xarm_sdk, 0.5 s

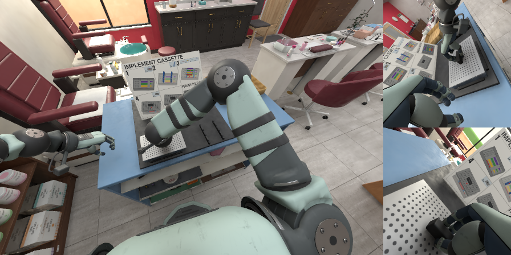R 464 39 57, 2 1 -100, 100 8 2, 10, tips 11 28 104, 19 50 105, 1 50 104, -8 37 47. L 421 240 144, 0 0 -100, -58 82 0, 22, tips 12 -22 105, 20 -57 105, 6 -57 106, -8 -34 55. Base. Camera 117 -19 596, 57 -16 -80, -26 -96 0
right.set_servo_cartesian([463.9, 38.7, 56.8, 178.8, -0.4, 94.4])
right.set_gripper_position(102)
right.move_thumb(10.7, 27.8, 103.7)
right.move_index(18.6, 50.0, 104.7)
right.move_middle(1.3, 50.0, 103.8)
right.move_ring(-8.3, 36.5, 47.2)
left.set_servo_cartesian([420.9, 240.2, 143.9, -179.9, 0.3, -144.7])
left.set_gripper_position(233)
left.move_thumb(12.3, -22.1, 104.7)
left.move_index(19.8, -56.6, 105.3)
left.move_middle(5.7, -57.0, 105.7)
left.move_ring(-8.4, -33.8, 55.1)
base.move(0.0, 0.0, 0.0)

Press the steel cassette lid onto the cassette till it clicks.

right.set_servo_cartesian([463.7, 37.8, 63.6, 179.7, -0.1, 94.5])
right.set_gripper_position(0)
right.move_thumb(17.0, 59.7, 88.0)
right.move_index(17.1, 35.6, 98.9)
right.move_middle(3.9, 35.8, 97.1)
right.move_ring(-8.3, 36.6, 47.2)
left.set_servo_cartesian([425.6, 241.0, 142.4, -180.1, 0.1, -144.7])
left.set_gripper_position(238)
left.move_thumb(12.4, -22.0, 104.7)
left.move_index(19.8, -56.6, 105.4)
left.move_ring(-8.4, -33.8, 54.5)
base.move(0.2, 0.1, 0.0)
